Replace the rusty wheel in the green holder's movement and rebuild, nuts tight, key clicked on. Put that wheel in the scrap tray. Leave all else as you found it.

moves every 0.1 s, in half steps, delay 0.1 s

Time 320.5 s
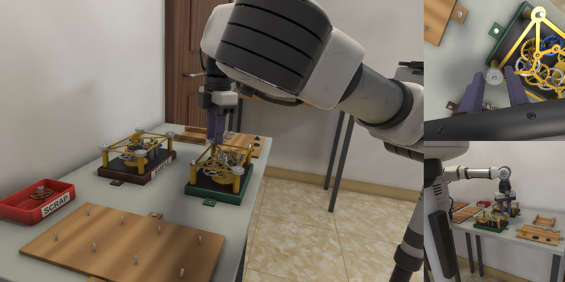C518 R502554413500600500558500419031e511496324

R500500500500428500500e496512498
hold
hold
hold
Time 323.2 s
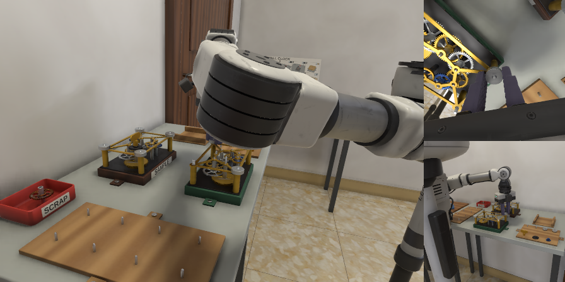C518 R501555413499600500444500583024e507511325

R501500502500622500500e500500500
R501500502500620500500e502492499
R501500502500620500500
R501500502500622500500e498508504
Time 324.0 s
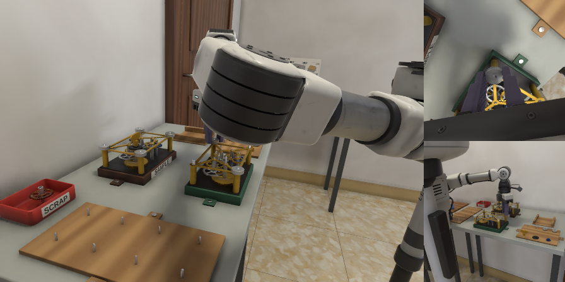C518 R501555413500600500587500549024e507510324

R501500502498492501500
R500500500500450500500
R500500500500406500500
R499498498500384500500
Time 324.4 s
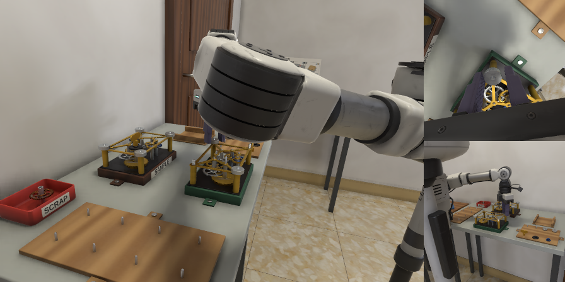C518 R502555414500600500580500560031e507509324

R500498500502380499500
R500500500502378499500
R500500500500378500500
R500500500500380500500e516454499
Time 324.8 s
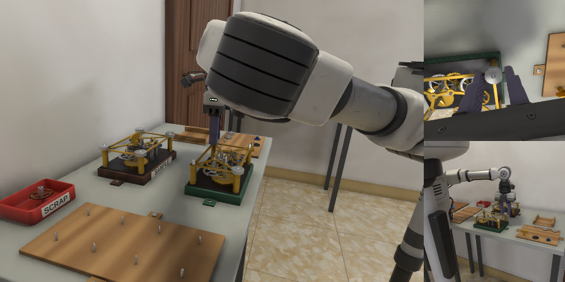C518 R502555413500600500505500600031e509501324

R500500500501380502500e508480497
R500500500501380502500e503492498
R500500500502380499500e499504498
R500500500502378499500e501500497
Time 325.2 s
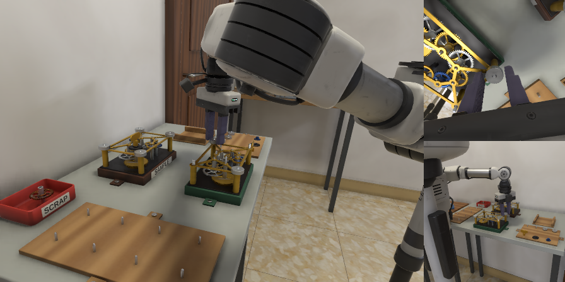C518 R502555414499600500425500566031e511496324

R500500500500378500500e498506497
R500500500500380500500e500500500
R500500500501380502500e503494501
R500500500501380502500e500500500
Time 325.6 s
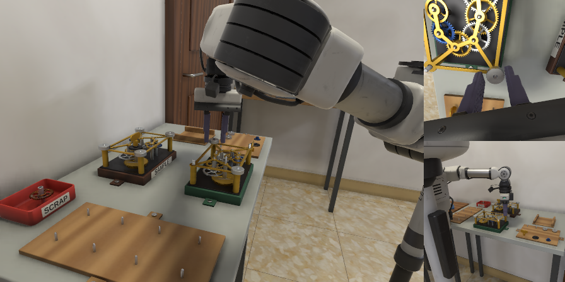C518 R502555414500600500402500483031e511496324

R500500500502380499500e500502500
R500500500502380499500e497508499
R499500498500378500500
R500500500500380500500e498502501
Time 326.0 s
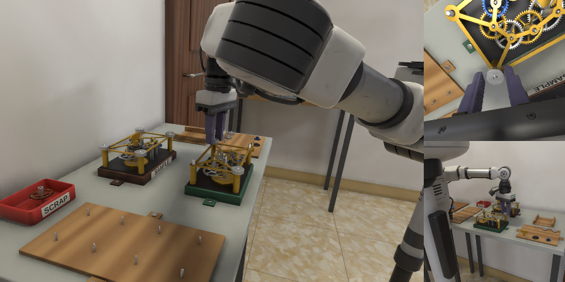C518 R502555413500600500452500412031e511497324

R500500500500380500500e500500500
R500500500500380500500e498504501
R500500500500378500500e502496499
R500500500501380502500
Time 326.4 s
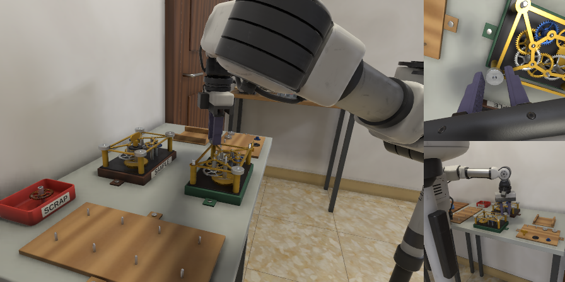C518 R502555413500600500538500408031e511496324

R500500500501388502482
R500498500500428500500
R500500500
hold
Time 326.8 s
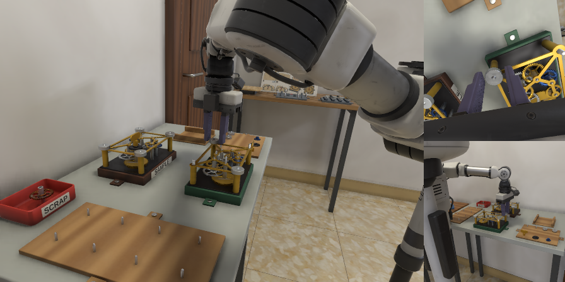C518 R502554413499600500591500459031e513490324

hold
hold
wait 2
R501500502500546500500e491524497
R501500502500592500500
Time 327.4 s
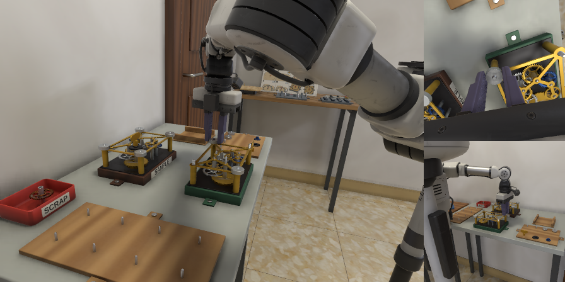C518 R502554413500600500592500460024e513490324

R501500502500610500500
R501500502500610500500
R501500502499612498500
R501500502499612498500e484546501
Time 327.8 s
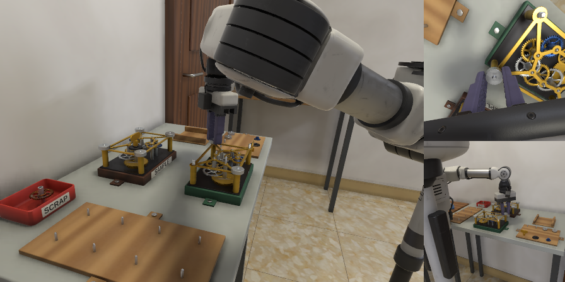C518 R502554413499600500542500409024e510498324

R501500502499612498500
R501500502500612500500
R501500502500612500500
R501500502500610500500
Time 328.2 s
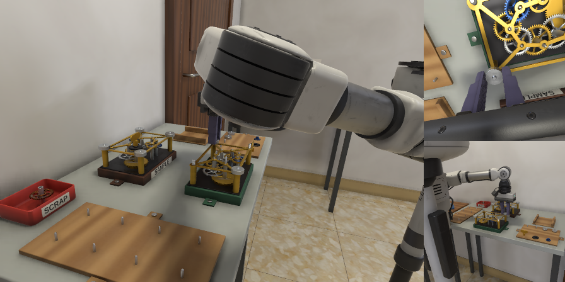C518 R502554413500600500461500408023e508506324

R501500502499610498500
R501500502498612501500e499498503
R502500503498612501500
R502500503500612500500
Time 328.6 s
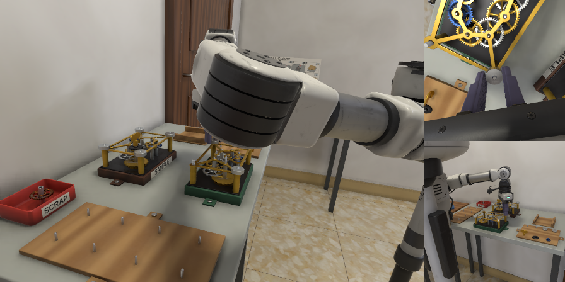C518 R501555413500600500406500465023e507510324

R502500503500612500500e500498500
R502500503500612500500e502492499
R502500503500612500500
R502500503500612500500e501494502
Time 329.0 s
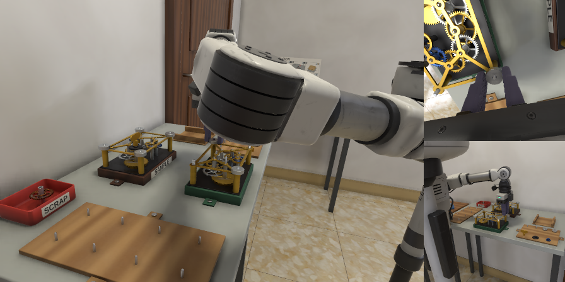C518 R501555413500600500411500545023e507510324

R504500502500612500500
R504500502500610500500e498508504
R504500502499600498500e498504501
R504500502499586498500e503484501
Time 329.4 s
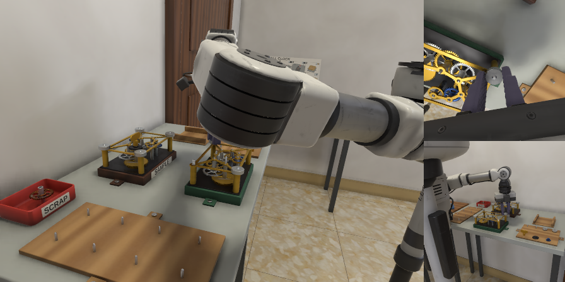C518 R501555413499600500472500596023e507511324

R504500502499574498500
R504500502499566498500
R504500502499554498500
R504500502499540498500
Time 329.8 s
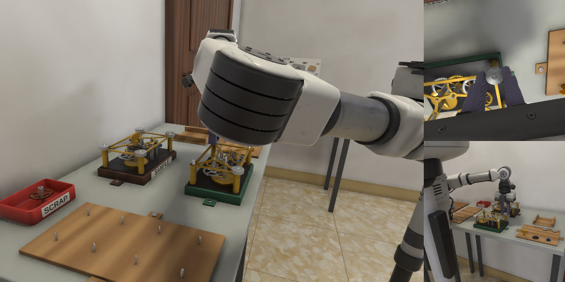C518 R501555413499600500527500596023e507510324

R503500501500524500500
hold
hold
R501500502499522498500
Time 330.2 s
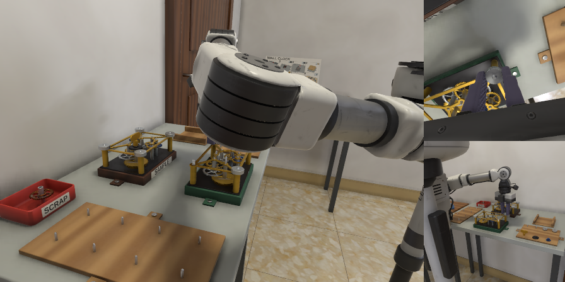C518 R502555413499600500545500589023e506512325

R501500502499540498500e501490502
R501500502500530500500
hold
hold
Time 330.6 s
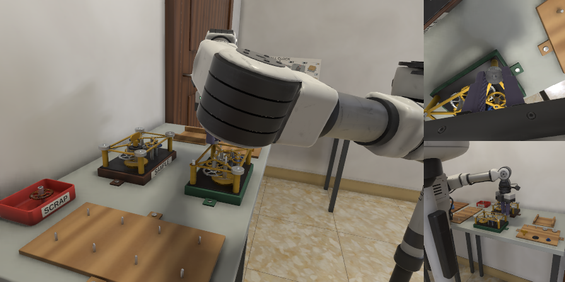C518 R502555413500600500561501580023e507511325

R502498503502522499500
R502500503502540499500
R501500502500532500500
hold
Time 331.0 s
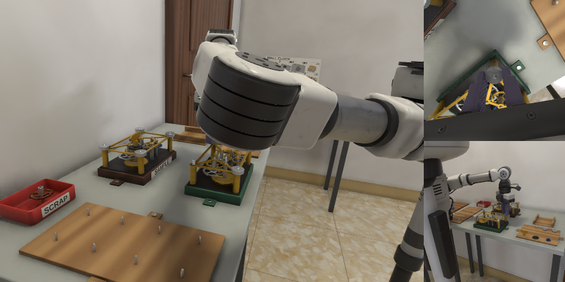C518 R502555413500600500571500570023e506512325

hold
R502500503500524500500
R502500503500542500500
R502498503502532499500
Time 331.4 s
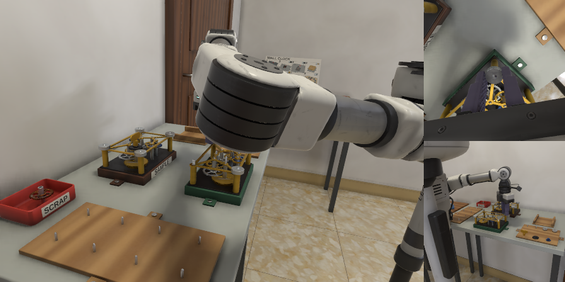C518 R502555413499600500579501562023e506512325

hold
hold
R500500500500500500500
hold
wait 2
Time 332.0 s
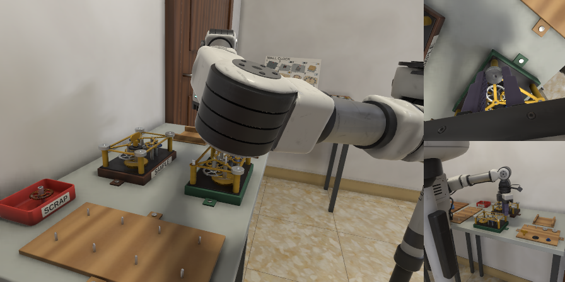C518 R501555413500600500586500551023e506513325

R501500502500500500510
R501500502500500500509
hold
R500500500
R499498498
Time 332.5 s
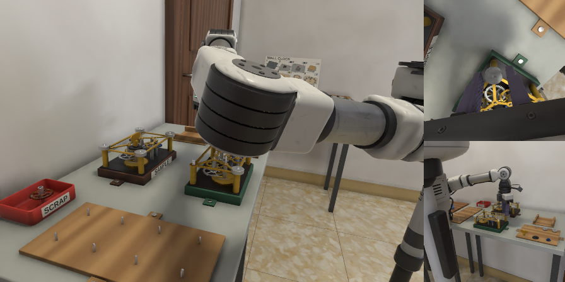C518 R502555413500600500586500551033e506513325

R500486500500502500500
R501470504e504468502
R506470523500480500500e506440515
R510480544500452500500e499444537
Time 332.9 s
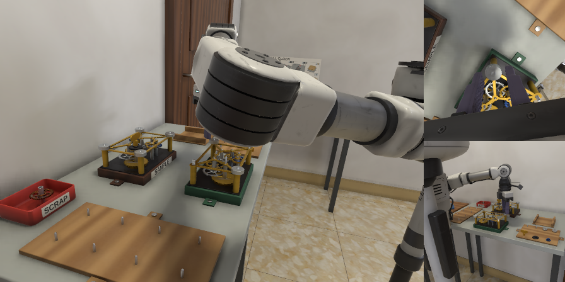C518 R502551414500600500585500552032e506510325

R514494560500426500500e493456553
R514504568502408499500e488472561
R515510565503400501500e489482558
R514512560501396502500
